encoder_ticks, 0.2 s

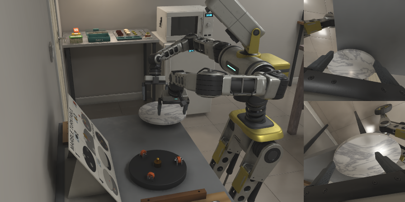R joints 77 82 -88 113 -79 66 -56, 379 -308 86, 9 37 -92, -99 14 -4, 110. L joints 101 13 -106 106 -84 56 -5, 357 -73 116, 0 -32 -95, 100 -9 3, 110. Torso joints 438. Base. Camera 762 1180 788, -22 -88 -42, -97 24 0
2919,2986,1051,3335,1152,2794,1407,110,3194,2197,841,3255,1096,2682,1992,110,438,0,0,2048

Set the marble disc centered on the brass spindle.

2908,3013,1057,3286,1187,2852,1266,110,3160,2178,820,3234,1061,2649,2050,110,438,0,0,2048
